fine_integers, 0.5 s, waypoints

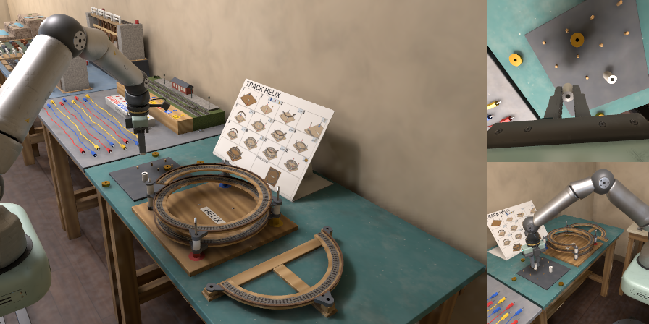R 538 352 88, 0 0 -100, -34 -94 0, 16. Base. Camera 38 -887 691, 53 72 -45, 81 -59 3
53817,35156,8848,30935,-5469,55,1595,0,0,0

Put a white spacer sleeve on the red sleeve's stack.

51979,24631,13426,30953,-5329,23,49,0,-41,0
